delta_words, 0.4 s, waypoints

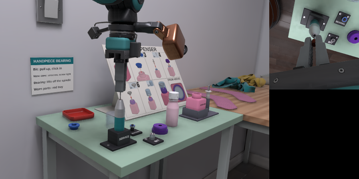R -31 111 603, 0 100 0, 24 0 97, 8. Camera 267, 1 19 98, 100 -5 0

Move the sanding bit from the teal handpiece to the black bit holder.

R right 42 down 5 away 15 cw 18 close 7
